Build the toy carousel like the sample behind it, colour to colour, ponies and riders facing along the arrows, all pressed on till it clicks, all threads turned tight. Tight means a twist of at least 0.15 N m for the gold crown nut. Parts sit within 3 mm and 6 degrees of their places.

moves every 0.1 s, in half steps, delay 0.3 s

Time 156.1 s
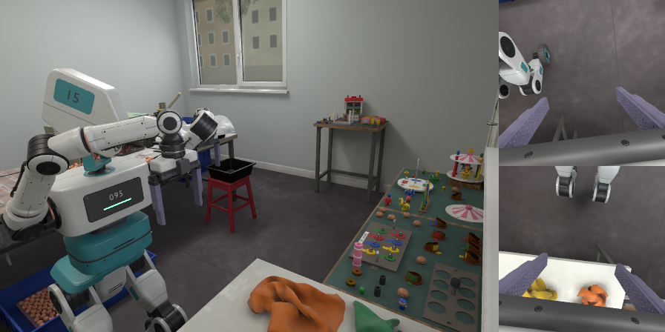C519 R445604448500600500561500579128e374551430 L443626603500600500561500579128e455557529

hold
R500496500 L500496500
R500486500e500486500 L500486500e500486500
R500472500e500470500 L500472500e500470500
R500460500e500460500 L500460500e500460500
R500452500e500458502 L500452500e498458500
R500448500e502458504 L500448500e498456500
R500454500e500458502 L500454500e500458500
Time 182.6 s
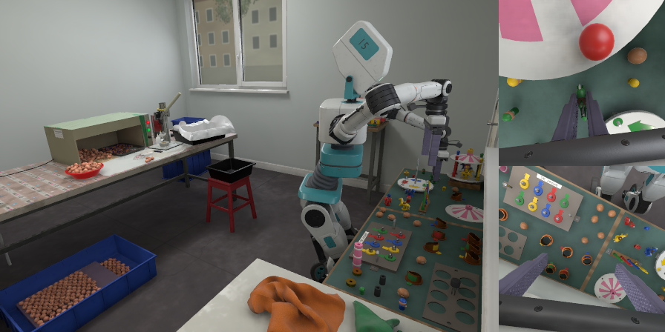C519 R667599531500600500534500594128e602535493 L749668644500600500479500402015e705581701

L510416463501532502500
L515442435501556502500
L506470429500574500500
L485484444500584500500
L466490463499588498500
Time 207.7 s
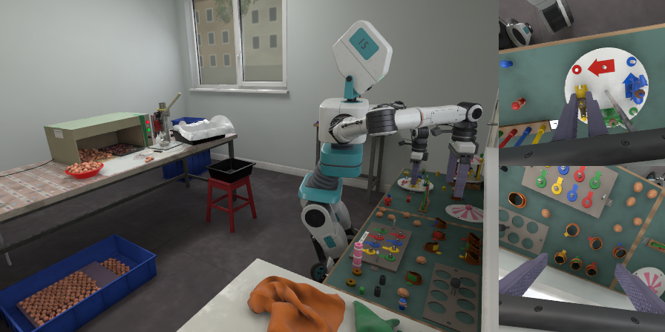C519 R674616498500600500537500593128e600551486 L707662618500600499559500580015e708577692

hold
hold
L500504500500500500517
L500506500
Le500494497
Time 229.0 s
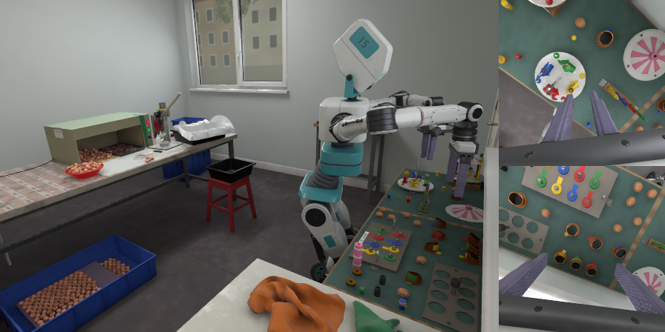C519 R674616498500600500537500593128e600550486 L712626609501600500511500401031e709564684

L459544456499584498500
L460544457499584498500
L457544457498586501500
L457546457498584501500
L460544458500580500500
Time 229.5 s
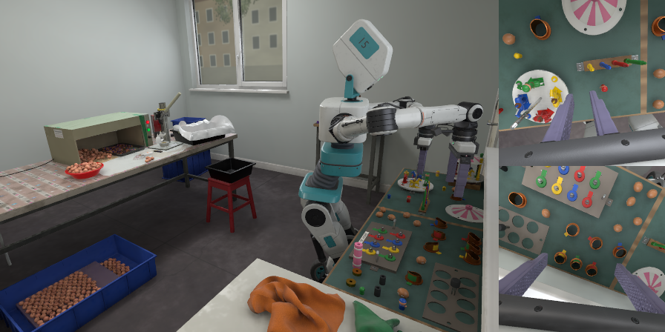C519 R674616498500600500537500593128e600550486 L700639597500600500436501423031e711570671

L462540461500576500500
L471532469498558501500
L480524480498538501500
L491514491500520500500
L498504497
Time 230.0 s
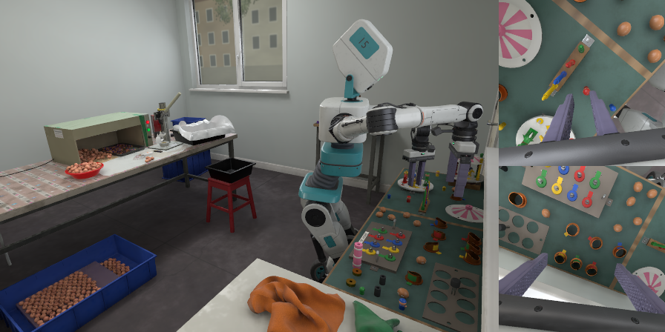C519 R674615498500600500537500593128e600550486 L688651586500600501400500490031e709577657

hold
hold
L502516513
L503536525
L503556528
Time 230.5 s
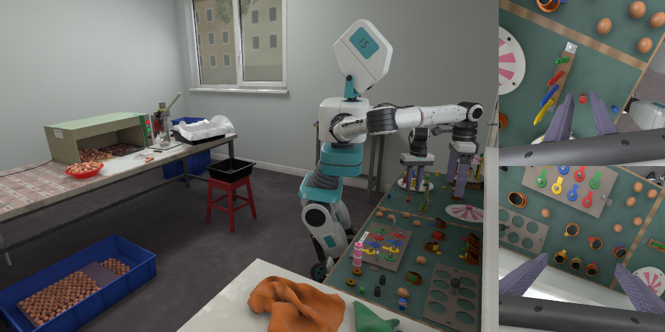C519 R674616498500600500537500593128e600550486 L686654583500600500400500509031e708578654

L501566526
L502560516
L502546506
L501526502
hold
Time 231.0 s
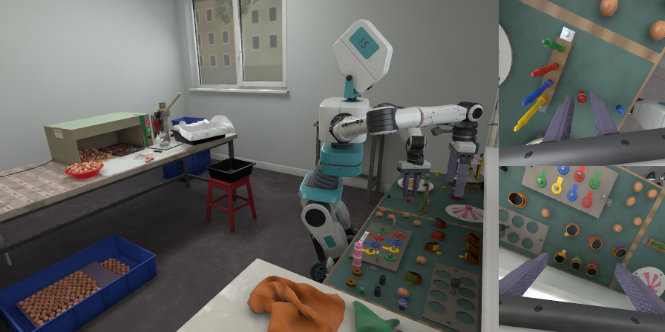C519 R674616498500600500537500593128e600550486 L686667589500600501400500508031e709584659

hold
hold
L499498498500500500469
hold
L500500500
hold
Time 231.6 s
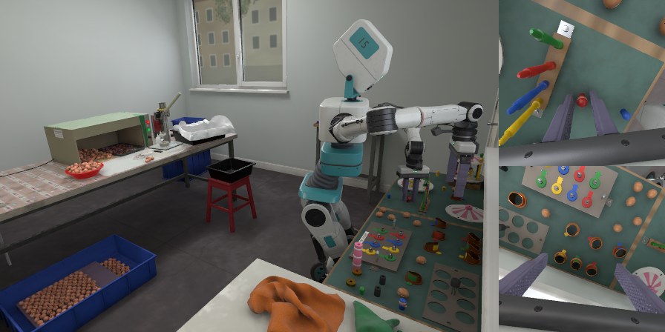C519 R674616498500600500537500593128e600550486 L687672589500600500400500508031e708587659

hold
hold
L500490500
L500472500
L500446500
L500422500
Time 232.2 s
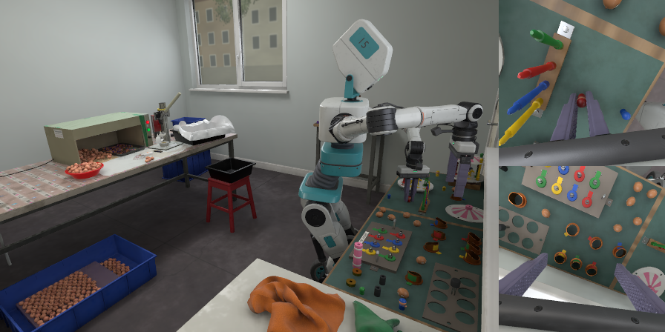C519 R674616498500600500537500593128e600550486 L687671589500600500400500508017e708587659

L500406500
L500396500
Re500498500 L504394502500498500500e503438508
L511396505500492500500
L530416508501474502500
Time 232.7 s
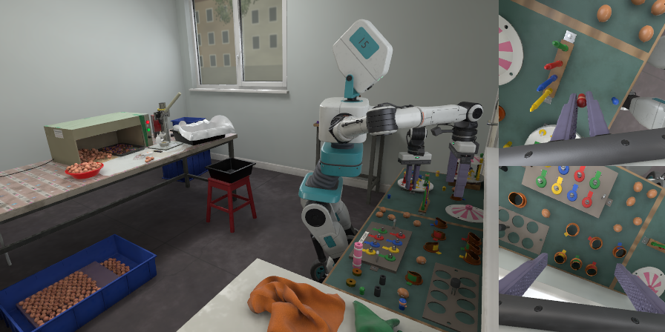C519 R674616498500600500537500593128e600550486 L687652589500600500400500508017e709579660

L558450515501448502500
L569484527500428500500
L558510537500420500500
L540524542500420500500
L525528549502420499500
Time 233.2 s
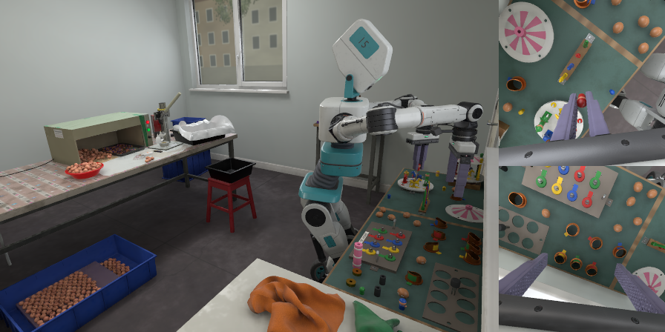C519 R674616498500600500537500593128e600550486 L696631592500600500402500480017e710566664

L514528554502418499500
L505528555500418500500
L499528557500418500500
L499528557500418500500
L499528557500418500500e488506555
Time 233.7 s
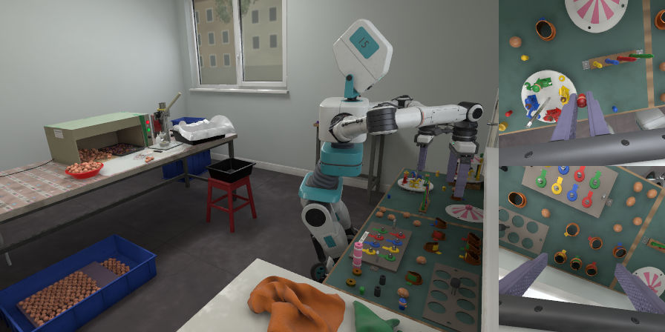C519 R674616498500600500537500593128e600550486 L704637605500600500444500417017e710568678

L498528558501418502500e486504552
L498526558501418502500
L499526557500418500500
L499526557502420499500
L500526554503424500500
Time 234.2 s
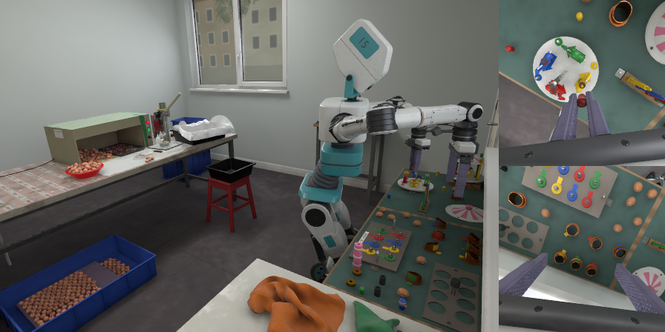C519 R674616498500600500537500593128e600550486 L704645620500600499518499402017e708571694

L500522544501436502500
L499516533500454500500
L500508520500472500500
L499504508
hold
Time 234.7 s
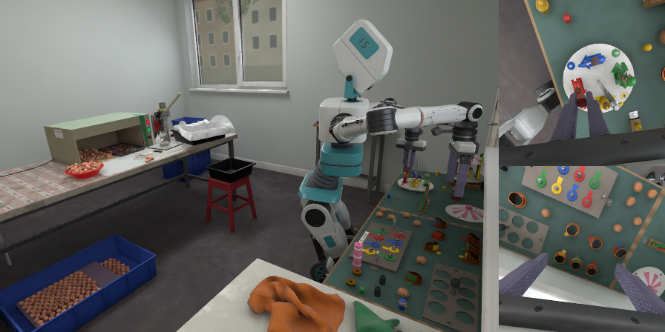C519 R674615498500600500537500593128e600550486 L704651634500600499576500434017e702575708

hold
hold
L502502499
L502504499
L500512500
L500516500
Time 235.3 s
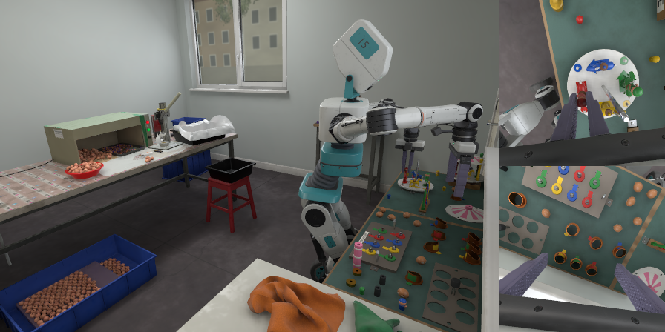C519 R674616498500600500537500593128e600550486 L704652636500600500581500441017e701575711

L500512500
hold
hold
hold
L500506500
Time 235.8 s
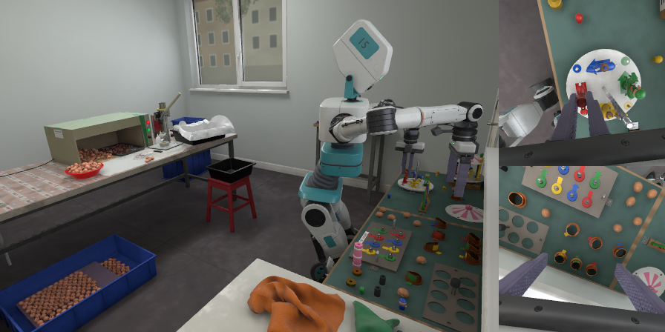C519 R674616498500600500537500593128e600550486 L704655636500600500580500441017e701577710

L500514500
L500522500
L500528500
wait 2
L498516501e500500497
L498506501e500496497
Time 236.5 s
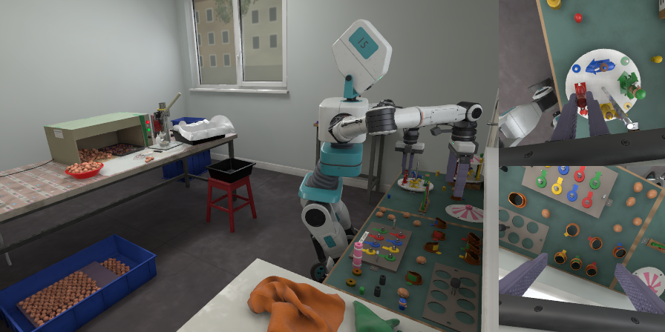C519 R674615498500600500537500593128e600550486 L704656636501600499580499441017e701577710

L498498501e502492496
L500492500e500498500
Le500500497
hold
hold
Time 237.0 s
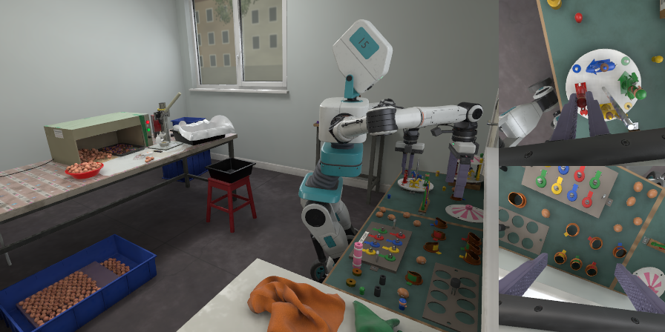C519 R674616498500600500537500593128e600550486 L704655636500600499580499441017e701576710

hold
L498502501500500500514
L498506501
hold
hold
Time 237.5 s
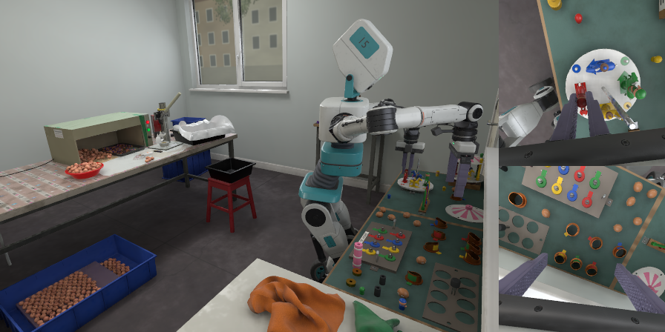C519 R674615498500600500537500593128e600550486 L704655636500600500580500441017e701576710

L500500500
L500494500
L500476500
L502456503500502500500
L506432515502512499500
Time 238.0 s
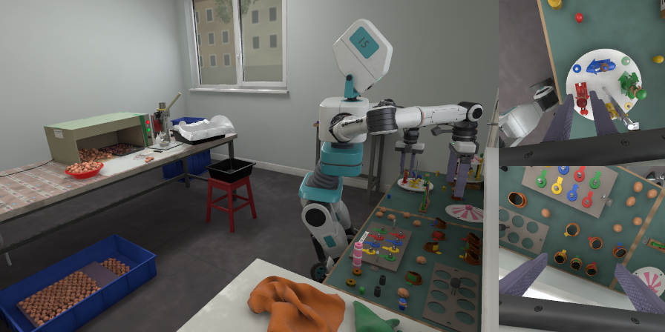C519 R674615498500600500537500593128e600550486 L704655636500600500580500441031e701576710

L510420532502526499500
L521444556502552499500
L533480577503574498500
L545504573504584495500
L555516556504586495500e468498535
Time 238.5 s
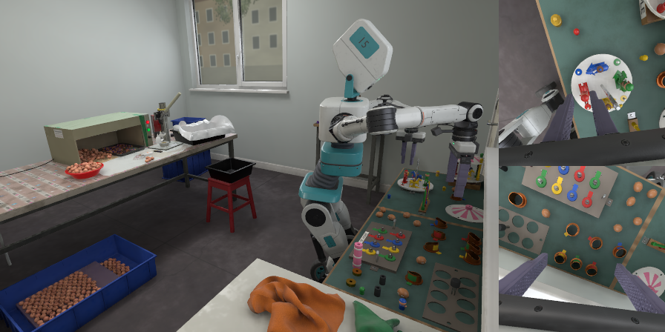C519 R674616498500600500537500593128e600550486 L706640641501600500571499429031e699571714

L563520536502586496500
L569518524501586494500
L572518518500588493500
L575518512498588494500
L574518511498588494500
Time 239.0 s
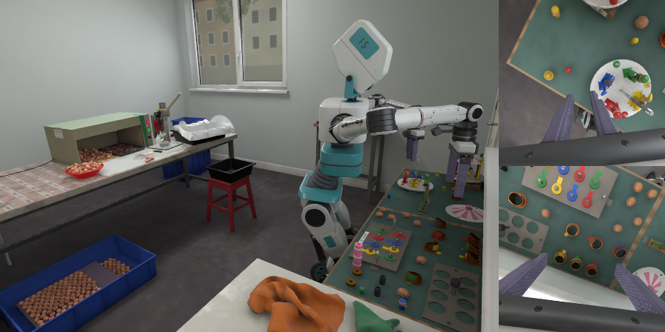C519 R674616498500600500537500593128e600550486 L720642656505600499500499400031e690570726

L573518509497586492500
L573520509495586493500
L573518509495588496500e519502479
L570518509495588496500
L570518509495586496500
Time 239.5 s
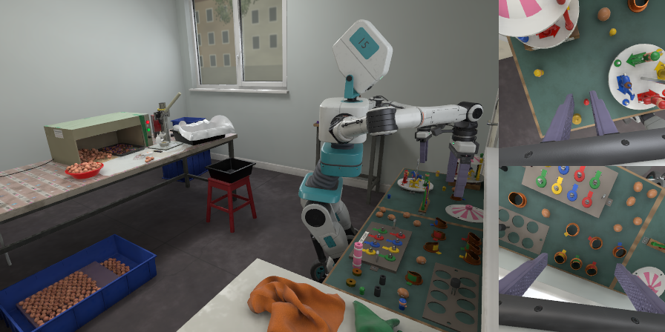C519 R674615498500600500537500593128e600550486 L741647659507599492427500431031e691573725

L567520511495584496500
L563516509495578496500
L547516508496560498500
L533512506499542498500
L515506504499522498500
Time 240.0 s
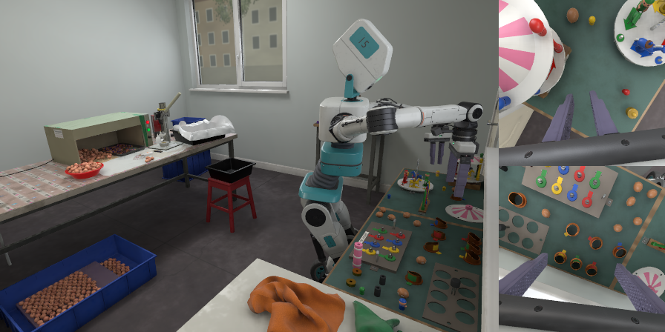C519 R674616498500600500537500593128e600550486 L760652661499599484400499504031e698576716

L506502501
hold
hold
L504516512
L509534526
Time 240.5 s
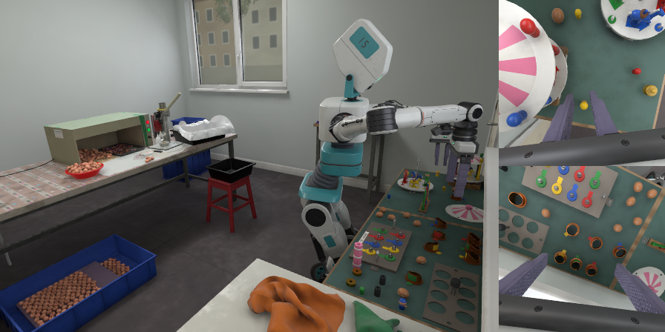C519 R674615498500600500537500593128e600550486 L765654662495598483405500530031e703578707

L509554530
L507566527
L504560517502500499500
L502544506
L501524502
hold
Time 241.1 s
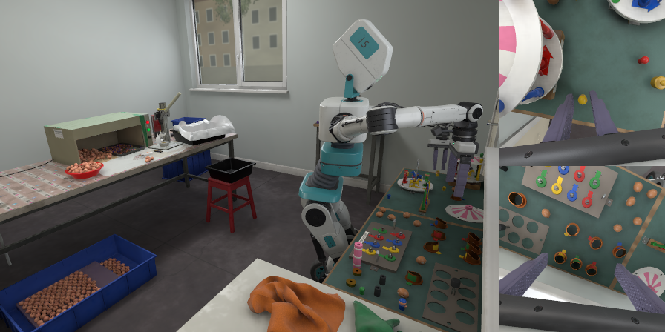C519 R674616498500600500537500593128e600550486 L767665668495598483405500530031e703583706

hold
hold
L500500500500500500469
hold
hold
hold
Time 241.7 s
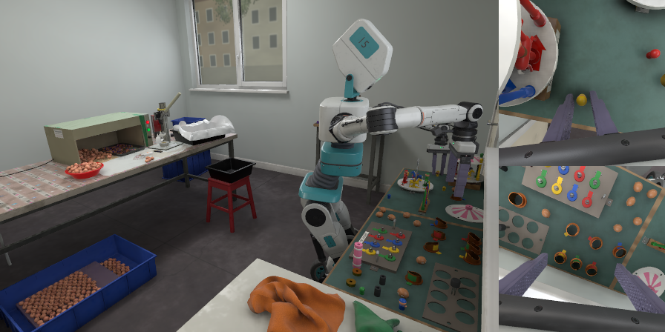C519 R674616498500600500537500593128e600550486 L768671669495598483405500530031e703586705

hold
hold
L500488500
L500466500
L498438497500504500500
L492414489501508502500
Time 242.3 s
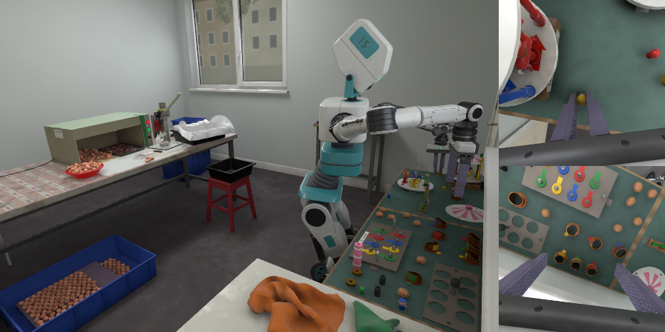C519 R674616498500600500537500593128e600550486 L767671669495598483405500530017e703586705

L480408472501522502500
L461418449500542500500e504462502
L446442428498558501500e505470494
L435468413500570503500
L432486408501576502500
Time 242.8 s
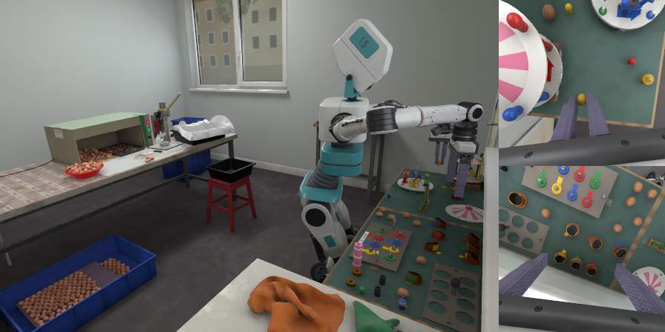C519 R674616498500600500537500593128e600550486 L764651664493599485409500542017e702578708

L432492408500576500500
L432494408498576501500
L432494408500576503500
L428492414500576503500
L423492420500576500500
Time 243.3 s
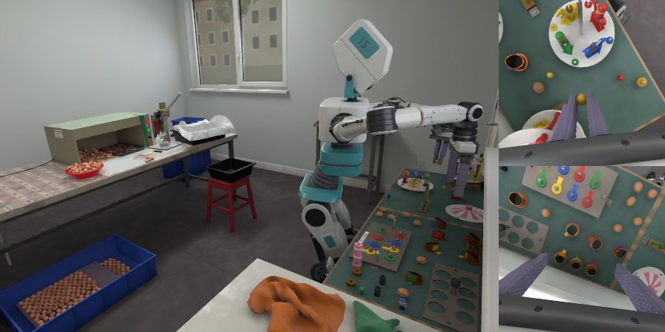C519 R674615498500600500537500593128e600550486 L746644641485599493456500590017e705574702

L413492434500576500500e513490456
L403494451498572501500e507490468
L403506471500562503500
L410526491500550503500
L432538502500534503500
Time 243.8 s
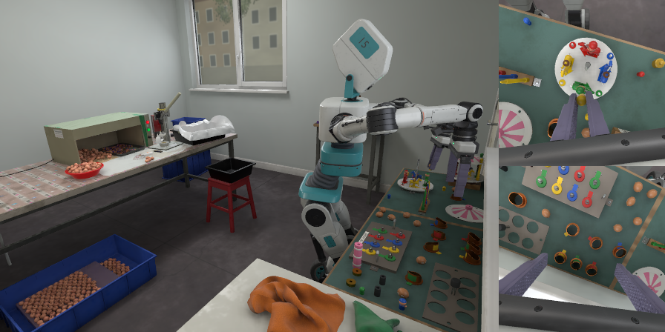C519 R674615498500600500537500593128e600550486 L724642620484599505527499596017e709573688

L465544503498516501500
L490536503500506500500
L498516501
hold
L500500500
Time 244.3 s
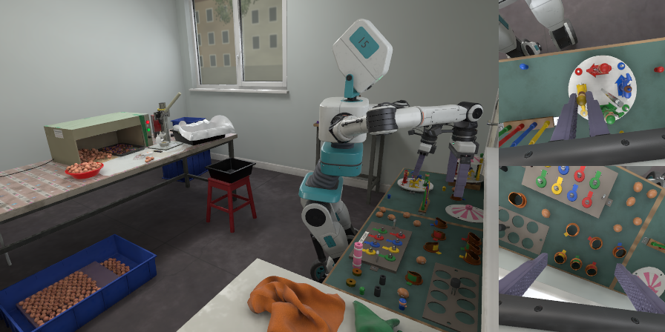C519 R674616498500600500537500593128e600550486 L707651619486598510558500582017e710576686

hold
L500502500
L500504500
L500510500
L500516500
L500516500
hold
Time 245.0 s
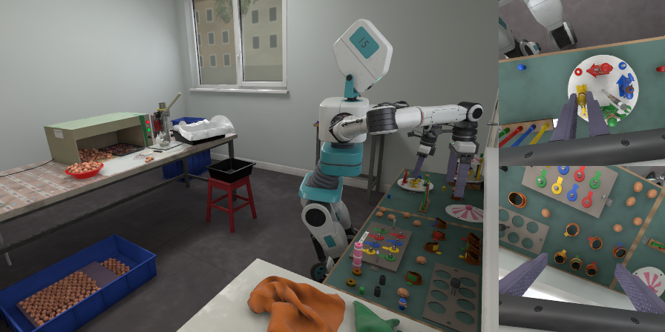C519 R674616498500600500537500593128e600550486 L707652619486599510558500581017e709577686

hold
hold
L500506500
L500514500
L500522500
L500528500
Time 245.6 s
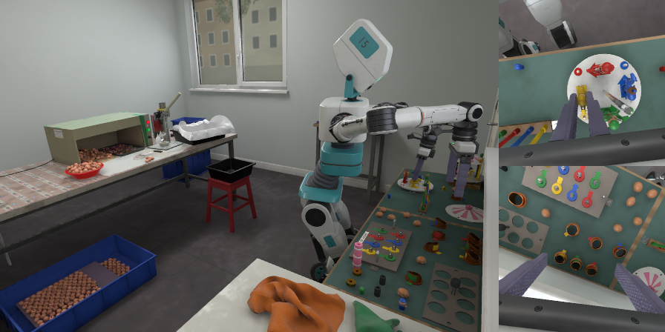C519 R674616498500600500537500593128e600550486 L707655619486599510558500581017e709578686

L500528500500498500500
L501526502
L501516502
L502508503
L502500503
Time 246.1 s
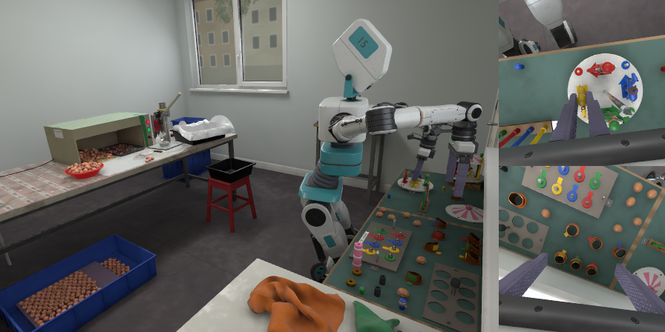C519 R673615498500600500537500593128e600549486 L706655618486599510558500582017e709579685

L501494502
hold
L501494502
hold
hold
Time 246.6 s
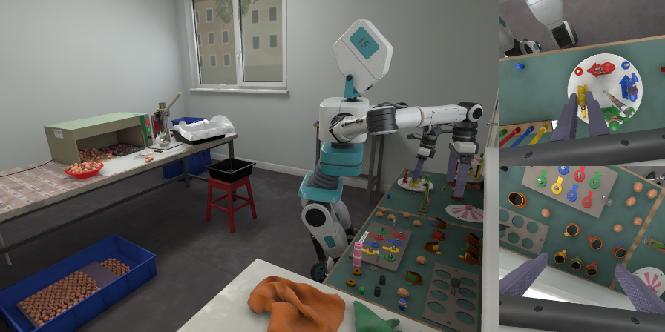C519 R674616498500600500537500593128e600550486 L707655618486598510558500582017e709579686

L500502500502500499512
L500506500
hold
L500502500
L500500500
L500494500
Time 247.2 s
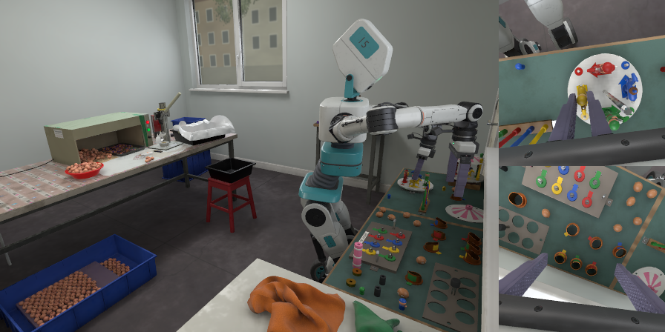C519 R674615498500600500537500593128e600549486 L707655618486599510558500582029e709579686

L500476500
L500456500
L498430504
L493414510499500498500
L481420536495500493500e488456548
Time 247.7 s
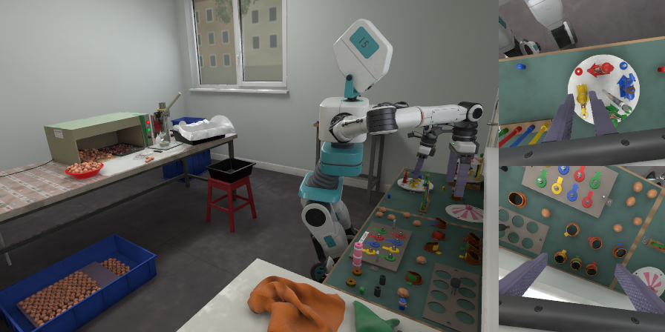C519 R674616498500600500537500593128e600550486 L707651618486599510558500582029e709578686

L469442559492500489500e475464579
L459478574491500487500
L458510575491500487500
L467520560493500490500
L477516541495500493500
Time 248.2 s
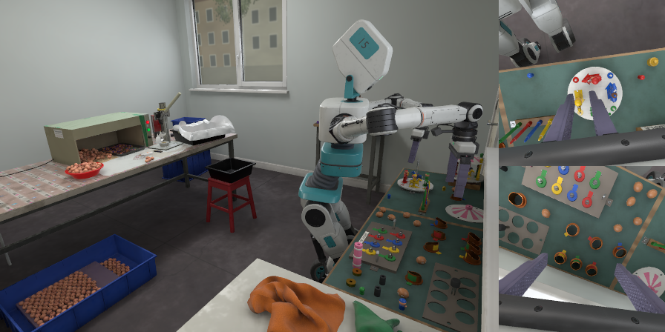C519 R674616498500600500537500593128e600550486 L702633628493600505558500582029e707568696

L488508521
L496504505
hold
hold
B500500499
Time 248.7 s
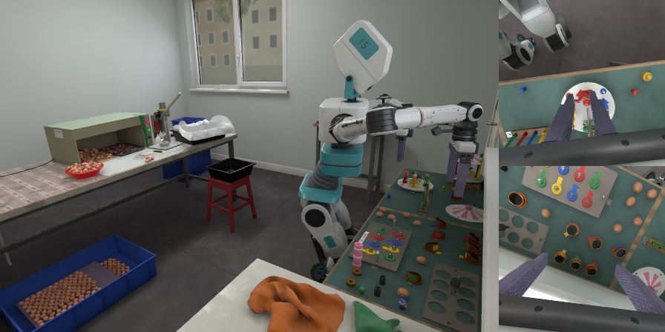C519 R674615498500600500537500593128e600550486 L695636640500600500558500582029e698570715

B500500490
B500500473
R499500498 B500500455
R498500497 B500500444
B500500440
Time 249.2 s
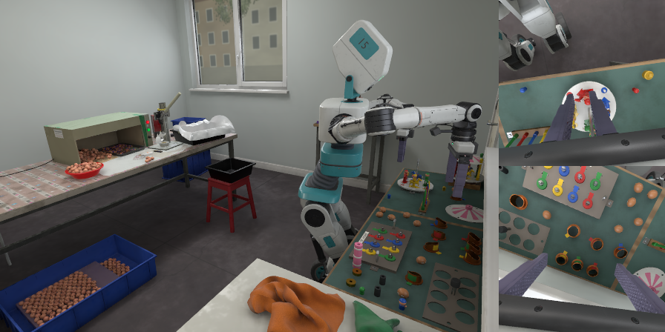C519 R671615497500600500539500592128e598550486 L696637638500600500559500580029e700570713

R497500500500502500500 L499500499 B500500443
B500500453
R501500501500500500500 L500500500 B500500470
B500500488
R504500501 L502500504
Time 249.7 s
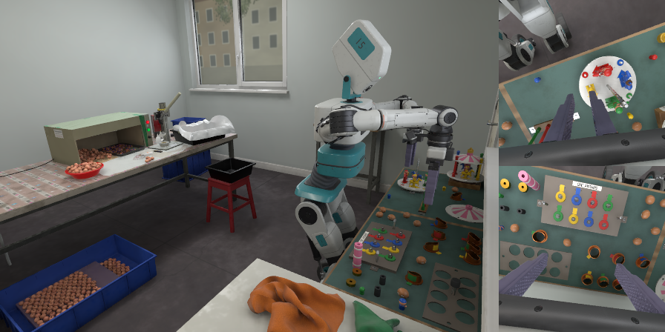C519 R644616484500600500558500582128e571550489 L697636617500600500575500566029e716570692

hold
L500500500
hold
hold
hold
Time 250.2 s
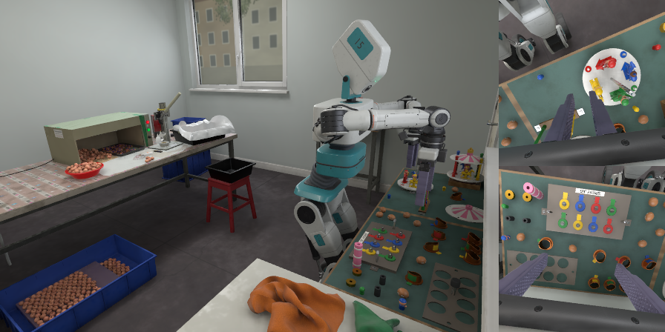C519 R639615483500600500560500580128e564550491 L697636614500600500577500564029e720570686

R493508486500514500460
R484518472500530500460
R475530454500548500460
R470538442500564500460
R465542433500574500460
R462544430500578500460
R463546428498578499460e483536496
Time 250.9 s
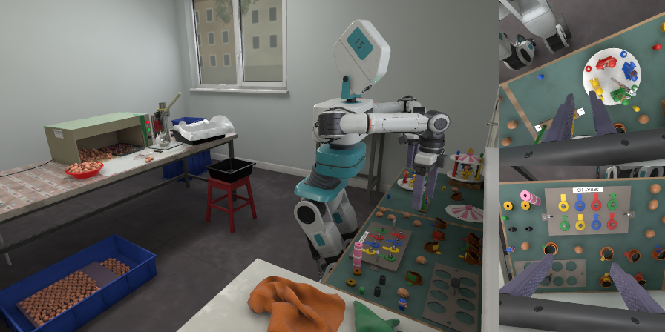C519 R636619477500600500576500565098e562553490 L697636614500600500577500564029e720570685

R461546427500578500460e488536496
R460546426499580502500
R463544428497580500500
R463546428498578499500
R463546428500578500500
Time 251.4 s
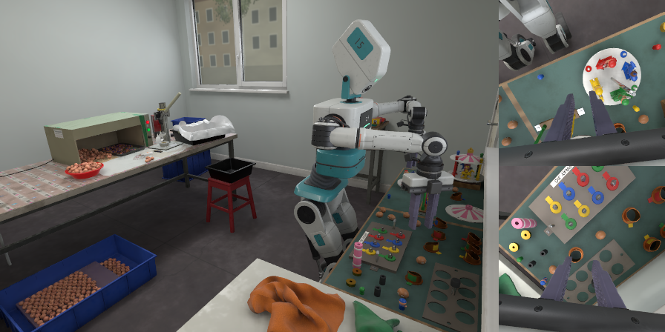C519 R626631458500600501600500498031e557561490 L697636614500600500577500564029e720570686

R463546428499578502500
R463544428497578500500
R466542431498574499500
R468540438498568499500
R477532453497552500500
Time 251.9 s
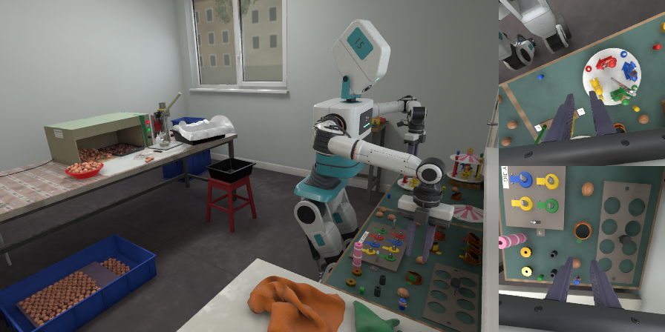C519 R615644439500600501571501430031e560565488 L697636614500600500577500564029e720570686

R484524469499534502500
R491512482499516502500
hold
R500500500498500499500
hold
